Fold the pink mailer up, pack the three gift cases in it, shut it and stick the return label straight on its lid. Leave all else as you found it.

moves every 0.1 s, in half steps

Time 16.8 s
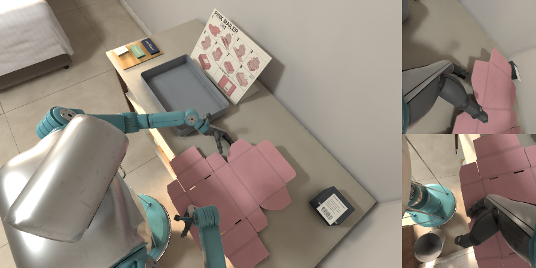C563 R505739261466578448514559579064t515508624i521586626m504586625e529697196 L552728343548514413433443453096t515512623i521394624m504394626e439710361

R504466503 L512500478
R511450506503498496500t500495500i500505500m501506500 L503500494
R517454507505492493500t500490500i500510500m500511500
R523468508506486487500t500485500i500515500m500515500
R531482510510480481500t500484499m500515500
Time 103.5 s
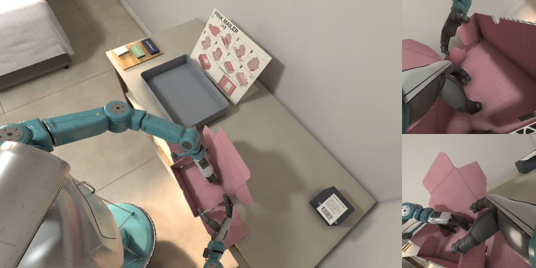C563 R531721280455517588588494547096t516492623i521606624m504607626e470722190 L527738317518598511442502581062t514491624i521414625m504414625e439678350

R504506503t499504501
R506506503500500500500m500495499
R507506505m500495500
Rt499502500i500498500m500499500
R505506505500500500500t499508501i500494501m499497500
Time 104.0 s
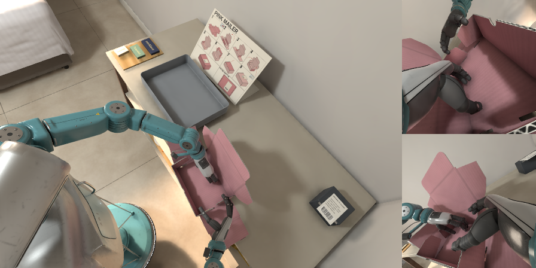C563 R531721280455517588588494547088t516496624i521597625m505600625e470722191 L527738317518598511442502581062t514491624i521414625m504414625e439678350

R505506505t499515501i500488501m499496500
R505506505500500498500t499521501i500485501m499493501
R505506505t500519500i500487501m499492501
R505506505500500498500t500516498i500490499m499491500
R505506505t500506498i500497499m499491499
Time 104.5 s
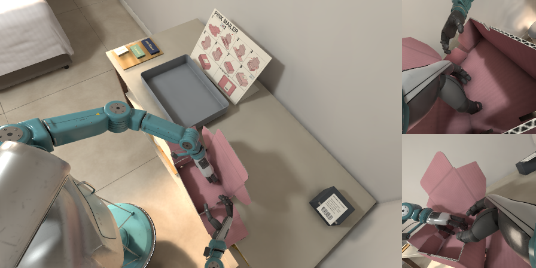C563 R532721281455517588588492546053t517519625i521580626m505593626e471723192 L527738317518598511442502581062t514491624i521414625m504414625e439678350

R505506505502498498500t499497499i500503499
R505506507m499496500
R507506507500500498500t498493500m499497500
R505506505501500496500t498493500i500502500m499497500
R505506505t498493500
